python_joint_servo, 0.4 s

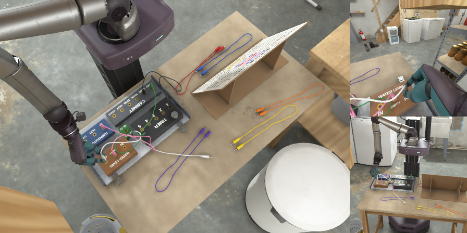R joints 95 72 11 111 98 39 -135, 271 -302 76, 40 42 -81, 73 -69 0, 1, tips 13 33 126, 17 54 126, 6 45 63, -10 43 57, -21 42 52. Torso joints 867. Base. Camera 696 -234 1149, -33 21 -92, 63 77 -5
arm.servo_j([1.653, 1.253, 0.197, 1.933, 1.715, 0.682, -2.358])
arm.gripper.move(0.001)
arm.move_thumb(0.013, 0.033, 0.126)
arm.move_index(0.017, 0.054, 0.126)
arm.move_middle(0.006, 0.045, 0.063)
arm.move_ring(-0.010, 0.043, 0.057)
arm.move_little(-0.021, 0.042, 0.052)
torso.move(0.867)
base.move(0.000, 0.000, 0.000)

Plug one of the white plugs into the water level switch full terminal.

arm.servo_j([1.611, 1.258, 0.197, 1.904, 1.732, 0.617, -2.293])
arm.gripper.move(0.000)
arm.move_thumb(0.015, 0.045, 0.122)
arm.move_index(0.018, 0.043, 0.122)
